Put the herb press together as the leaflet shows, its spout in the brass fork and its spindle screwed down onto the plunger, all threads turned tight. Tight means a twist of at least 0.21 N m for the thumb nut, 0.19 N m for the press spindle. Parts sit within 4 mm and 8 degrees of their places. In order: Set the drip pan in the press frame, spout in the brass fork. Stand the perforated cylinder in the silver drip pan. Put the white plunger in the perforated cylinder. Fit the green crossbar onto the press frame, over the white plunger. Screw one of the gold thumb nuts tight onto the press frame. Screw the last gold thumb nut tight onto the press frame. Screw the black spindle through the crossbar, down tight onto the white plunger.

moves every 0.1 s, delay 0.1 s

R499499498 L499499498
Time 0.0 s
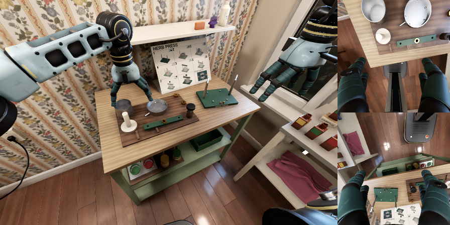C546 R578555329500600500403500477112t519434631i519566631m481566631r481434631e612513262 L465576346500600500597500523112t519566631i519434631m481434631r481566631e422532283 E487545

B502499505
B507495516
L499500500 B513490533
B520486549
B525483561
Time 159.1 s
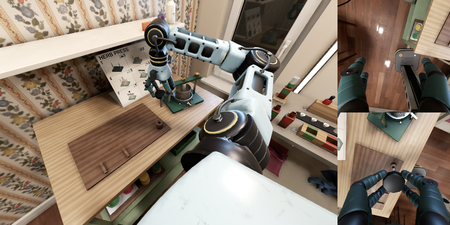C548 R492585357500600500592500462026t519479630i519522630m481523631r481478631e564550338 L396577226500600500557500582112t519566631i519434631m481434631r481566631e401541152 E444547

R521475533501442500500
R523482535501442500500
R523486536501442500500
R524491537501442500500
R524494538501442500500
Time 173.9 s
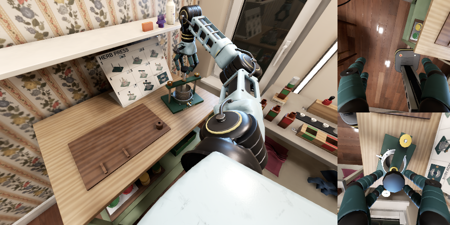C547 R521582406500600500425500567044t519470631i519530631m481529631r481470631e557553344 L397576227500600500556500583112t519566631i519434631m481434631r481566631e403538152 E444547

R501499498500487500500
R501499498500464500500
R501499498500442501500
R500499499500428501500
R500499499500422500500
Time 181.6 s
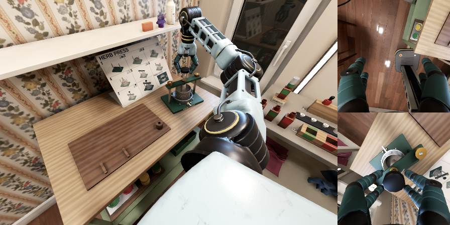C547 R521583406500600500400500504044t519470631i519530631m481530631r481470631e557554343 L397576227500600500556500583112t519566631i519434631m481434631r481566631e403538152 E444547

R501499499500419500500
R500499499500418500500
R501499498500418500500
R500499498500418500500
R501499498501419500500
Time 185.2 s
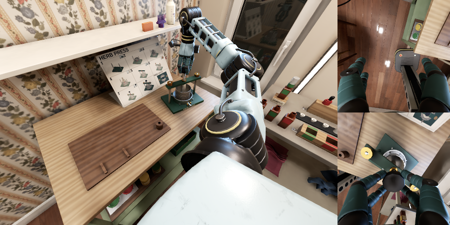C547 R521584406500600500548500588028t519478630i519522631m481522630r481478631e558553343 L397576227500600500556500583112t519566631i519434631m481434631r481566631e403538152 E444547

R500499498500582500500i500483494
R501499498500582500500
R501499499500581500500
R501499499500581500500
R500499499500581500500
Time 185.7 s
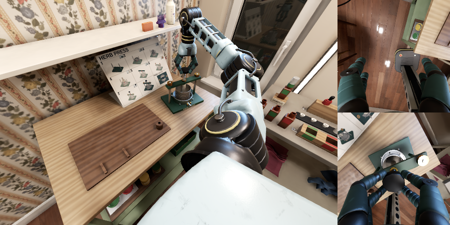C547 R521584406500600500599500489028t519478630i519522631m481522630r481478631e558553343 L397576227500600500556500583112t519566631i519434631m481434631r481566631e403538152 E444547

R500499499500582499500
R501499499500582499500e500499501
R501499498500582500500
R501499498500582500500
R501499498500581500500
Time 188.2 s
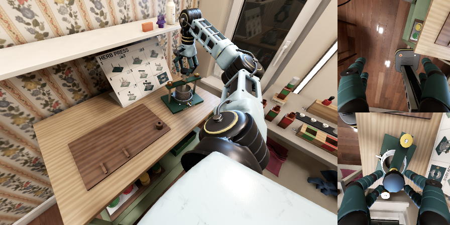C548 R521587405500600500424500565044t519470631i519530631m481530631r481470631e557556341 L396578226500600500557500582112t519566631i519434631m481434631r481566631e401541151 E444547

R500499498501430500500
R500499498501424500500
R501499498501422500500
R501499498500421500500
R500499499500421500500
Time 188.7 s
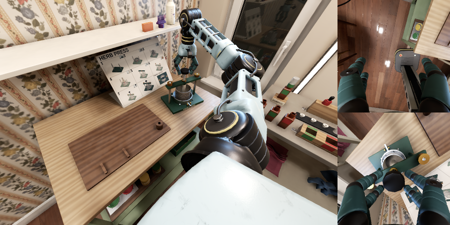C547 R521585406500600500403500475044t519470631i519530631m481530631r481470631e558553343 L397576227500600500556500583112t519566631i519434631m481434631r481566631e403538152 E444547

R500499499500421500500
R500499499501421500500
R500499498501421500500
R501499498501421500500
R501499498501421500500
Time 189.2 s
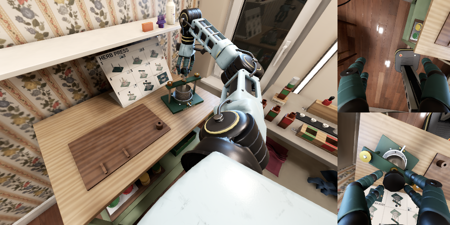C547 R521585406500600500463500407044t519470631i519530631m481530631r481470631e558553343 L397576227500600500556500583112t519566631i519434631m481434631r481566631e403538152 E444547

R501499498501421500500
R500499498500421500500
R500499498500421500500
R500499499500421500500
R500499499501421500500
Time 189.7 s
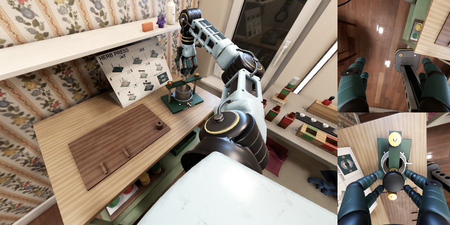C548 R521587405500600500561500421044t519470631i519530631m481530631r481470631e557555341 L396578226500600500557500582112t519566631i519434631m481434631r481566631e401541151 E444547

R501499499501421500500t500505500i500495500m500495500r500505500
R501499498501421500500
R501499498500426500500i500495500r500505500
R500499498500436500500t500504500i500495500m500496500r500505500
R500499499500453500500t500499500i500495500m500496500r500505500
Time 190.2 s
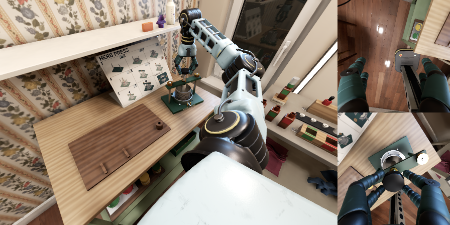C547 R521585406500600500599500513035t519475631i519526631m481526631r481474631e558553343 L397576227500600500556500583112t519566631i519434631m481434631r481566631e403538152 E444547

R500499499500472500500t500499500i500495500m500496500r500505500
Rt500501500i500498499m500499500r500502499
Rt500506499i500492497m500493498r500509497
Rt500511497i500485495m500486496r500516495
Rt500512497i500481494m500482494r500519494
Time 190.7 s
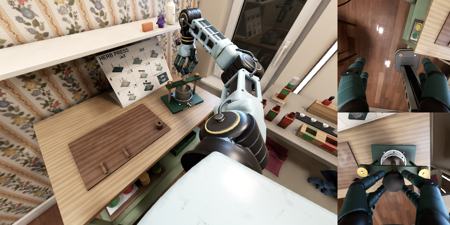C548 R521587405500600500586500552029t519477631i519522631m481523631r481477631e557555342 L396578226500600500557500582112t519566631i519434631m481434631r481566631e401541151 E444547

Rt500511497
R501499498500513500500i500483494r500518494
R501499498500537500500t500508498i500486496m500486496r500515495
R501499498500560500500t500506499i500489497m500489497r500512497
R500499498500574500500
R500500498500580500500t500508498i500487496m500487496r500514496
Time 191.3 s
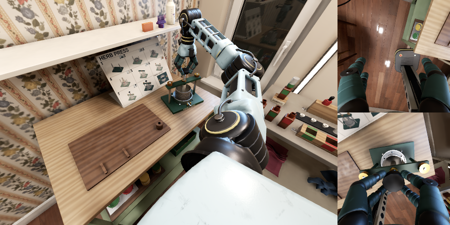C547 R521585406500600500596500526028t519477630i519522631m481522631r481478631e558553343 L397576227500600500556500583112t519566631i519434631m481434631r481566631e403538152 E444547

R500500499500583500500t500509497i500485495m500485495r500516494
R500500499500584500500t499510496i500483494m500483494r500518493
R500500499500584500500t499510497
R501500499500584500500
R501500498500584500500r500517494
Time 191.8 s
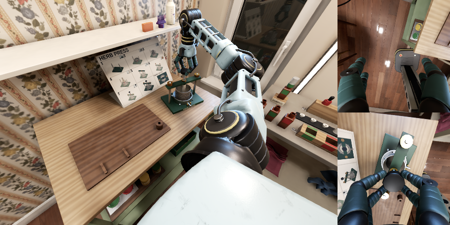C548 R521587405500600500568500427027t519478630i519522631m481522631r481478631e557556341 L396578226500600500557500582112t519566631i519434631m481434631r481566631e401541151 E444547

R501500498500584500500
R500500499500584500500
R500499499500579500500
R500499499500569500500
R501499499500557500500
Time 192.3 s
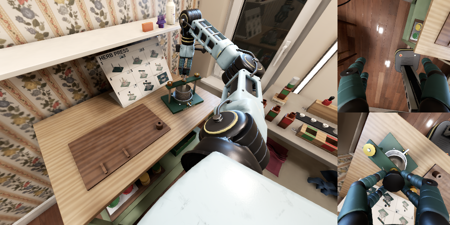C547 R521585406500600500458500409027t519478630i519522631m481522631r481478631e558553343 L397576227500600500556500583112t519566631i519434631m481434631r481566631e403538152 E444547

R501499499500547500500
R501499498500537500500
R500499499500500500500
hold
hold
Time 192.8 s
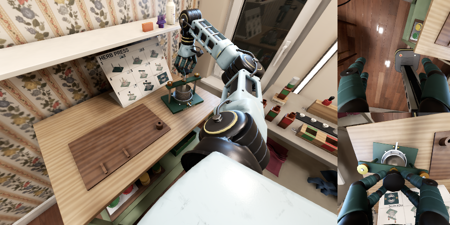C547 R521585406500600500421500439027t518478630i519521630m481522630r481479631e558553343 L397576227500600500556500583112t519566631i519434631m481434631r481566631e403538152 E444547

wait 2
Ri500484495m500485495r500516495
Rt500504499i500492498m500493498r500508498
Rt500499500i500501500m500501500r500499500
Rt500497500i500502500m500502500r500498500
R501500498t500495500i500504500m500504500r500496500
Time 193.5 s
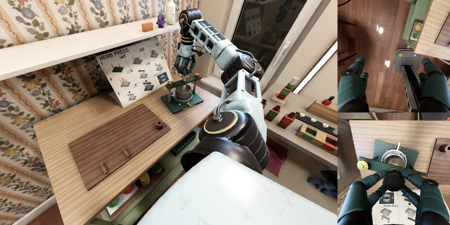C548 R521587405500600500429500430031t520477630i519524631m481523631r481477631e557556342 L396578226500600500557500582112t519566631i519434631m481434631r481566631e401541152 E444547

Rt499491500i500508500m500509500r500491500
Rt499491500i500509500m500510500r500490500
Rt499494500i500506500m500507500r500494500
Rm500503500
hold
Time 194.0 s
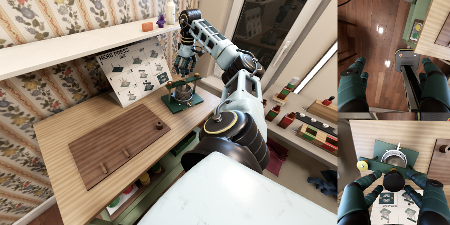C547 R521585406500600500429500429049t518467631i519532631m481532631r481468631e558553343 L397576227500600500556500583112t519566631i519434631m481434631r481566631e403538152 E444547

Rt500500501
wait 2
R500488498
R500479498t500494500i500506500m500506500r500494500
R500473497t500482500i500518500m500518500r500482500e490500505
R500473496t500480500i500520500m500520500r500480500e493492503 Le500500500
R500474495m500516500e497486501 Le500501500
R501475494r500491500e500482500 Le500502501
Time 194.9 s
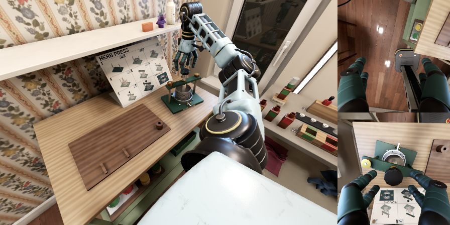C547 R521579406500600500429500429075t518454632i519544631m481544631r481456631e556553344 L397576227500600500556500583112t519566631i519434631m481434631r481566631e403538152 E444547

R502477492m500504500e503483498 Le500501501
R503481490e506486496
R502485488e508488495 Le501498500
R502488487e508493495
R501489486e507496496
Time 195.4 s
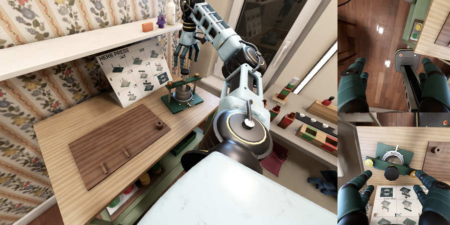C546 R524573403500600500429500430089t518447631i519552631m481553631r481447631e560549343 L399578227500600500557500582112t519566631i519434631m481434631r481566631e404540152 E444547

R501490486e509491495 Le500499499
R500491486e508492494
R501493489e507491495
hold
hold
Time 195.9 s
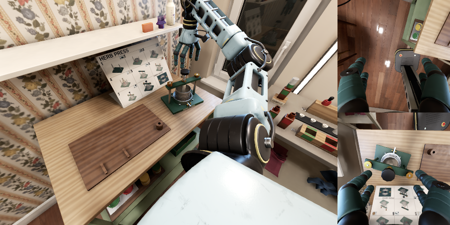C546 R524570398500600500429500429089t518447631i519552631m481553631r481447631e563547341 L399578227500600500557500582112t519566631i519434631m481434631r481566631e404540152 E444547

hold
hold
hold
hold
hold
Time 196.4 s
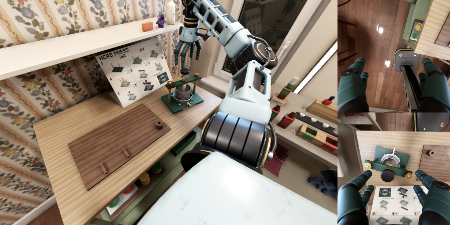C548 R521569397500600500429500430089t518447631i519552631m481553631r481447631e561546339 L396578226500600500557500582112t519566631i519434631m481434631r481566631e401540151 E444547

R501498498 L500498498
R500492498e500492500 L500492499e500493500
R500483498e499483500 L500484499e500485501
R500473498e498474500 L501474499e499478502
R501471499e499472500 L501472498e499475501
R501469499e499469500 L501469498e499472501
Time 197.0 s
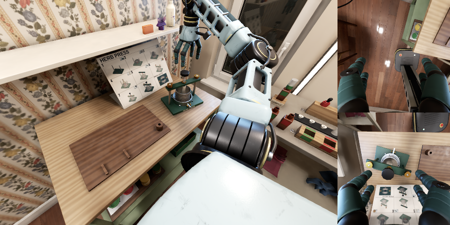C546 R524566398500600500429500430089t518447631i519552631m481553631r481447631e564544340 L399575227500600500557500582112t519566631i519434631m481434631r481566631e404539153 E444547

R501469499e499468500 L500469498e500470501
R500471498e499471500 L500471499e500472501
R500474498e499474500 L500475499e500475501
R500477498e500477500 L501478499e499478500
R501480498e501479500 L501481498e500477499
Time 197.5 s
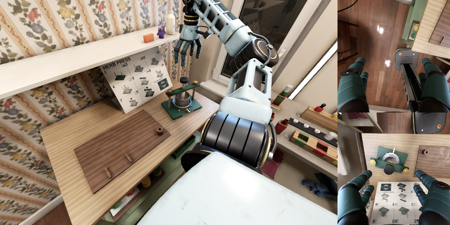C546 R522564398500600500429500430089t518447631i519552631m481553631r481447631e561541341 L397572227500600500557500582112t519566631i519434631m481434631r481566631e402536153 E444547

R501486498 L500487498e500481499
Le500489499
hold
hold
hold
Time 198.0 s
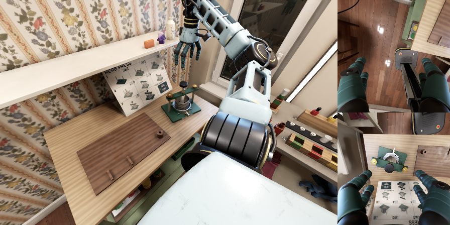C547 R525569398500600500429500429089t518447631i519552631m481553631r481447631e564546341 L400578227500600500556500583112t519566631i519434631m481434631r481566631e406540152 E444547

hold
hold
hold
hold
R500499499
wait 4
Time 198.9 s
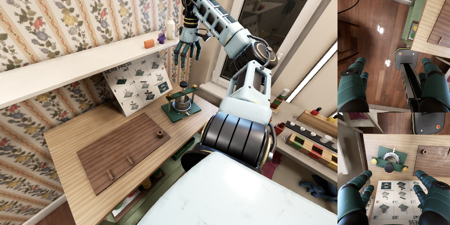C546 R518571402500600500429500430089t518447631i519552631m481553631r481447631e557547344 L392579231500600500557500582112t519566631i519434631m481434631r481566631e397542157 E444547

hold
hold
hold
hold
hold
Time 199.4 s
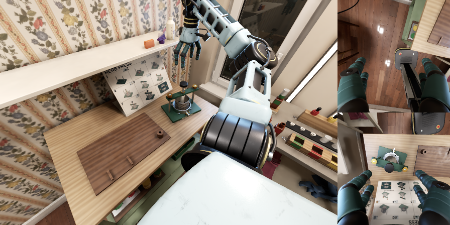C546 R518571402500600500429500430089t518447631i519552631m481553631r481447631e557547344 L392579231500600500557500582112t519566631i519434631m481434631r481566631e397542157 E444547

done
